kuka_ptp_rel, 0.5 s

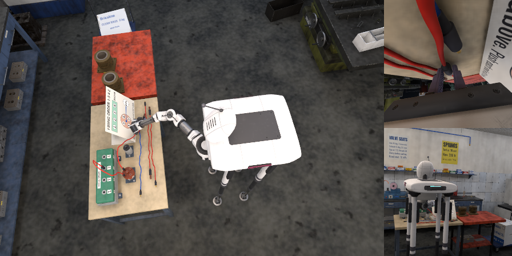R joints 62 91 -122 68 62 -80 -60, 714 -477 19, -18 -67 -72, 97 -24 -2, 22. Torso joints 685. Base. Camera 352 579 2018, -2 -42 -91, -99 12 -3

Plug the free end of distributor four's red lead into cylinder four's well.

PTP_REL {A1 0.17, A2 0.06, A3 -0.07, A4 0.30, A5 -0.19, A6 0.26, A7 -0.20}
GRIP(0.2)
